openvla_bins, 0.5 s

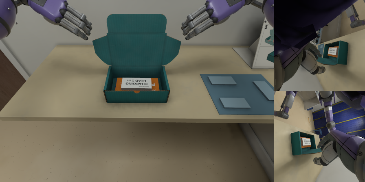R 178 -183 424, -51 29 81, -72 38 -58, 36, tips 15 22 124, 21 73 125, 4 72 125, -13 73 121. L -178 -182 422, 51 29 81, -72 -37 58, 36, tips 15 -22 124, 21 -73 125, 4 -72 125, -13 -73 121. Base. Head 0 47. Camera 1144, 0 -68 -73

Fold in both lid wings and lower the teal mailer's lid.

107 130 136 150 144 68 95 128 128 128 128 128 128 128 128 128 128 128 128 148 130 136 150 113 187 94 128 128 128 128 128 128 128 128 128 128 128 128 128 128 128 128 128
